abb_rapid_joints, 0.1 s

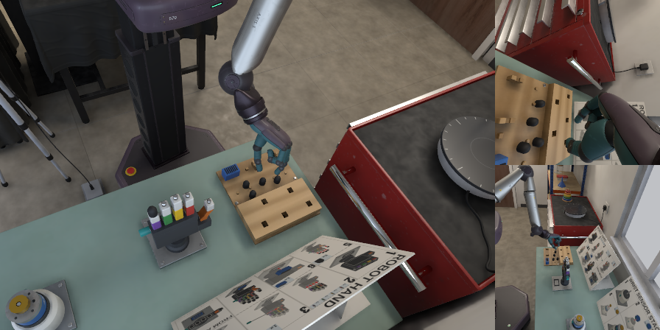R joints -33 67 -33 120 -19 -54 -8, 518 21 117, 38 -36 -85, 68 73 0, 16, tips 15 25 124, 15 69 125, 6 44 74, -10 40 66, -21 39 60. Torso joints 872. Base. Camera 816 -347 839, -39 38 -84, 57 81 11
MoveAbsJ [-32.6,66.8,-32.7,119.9,-19.4,-53.6,-7.5], vmax, fine, tool0;
g_MoveTo 16.2;
Set_thumb [15.1,25.0,124.4];
Set_index [15.0,68.9,125.2];
Set_middle [6.1,43.5,73.7];
Set_ring [-9.9,40.2,65.8];
Set_little [-21.1,39.1,59.9];
Set_torso [871.8];
Set_base [0.0,0.0,0.0];

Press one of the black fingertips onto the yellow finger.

MoveAbsJ [-34.9,73.4,-29.3,115.5,-15.3,-56.0,-10.5], vmax, fine, tool0;
g_MoveTo 16.1;
Set_thumb [14.8,24.3,124.3];
Set_index [14.7,68.4,125.1];
Set_middle [6.1,43.7,74.1];
Set_ring [-10.0,40.3,65.6];
Set_little [-21.6,38.9,59.5];
